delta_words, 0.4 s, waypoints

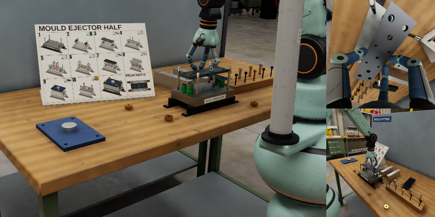R 158 344 1350, -4 100 3, -62 -5 78, 49, tips 0 -43 147, 15 23 143, -14 23 142. Base. Camera 1380, 1 35 94, 100 -4 0

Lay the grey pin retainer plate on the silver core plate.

R down 6 near 1 tipaway 0 close 15t500541484i500469492m500467491 B500500500
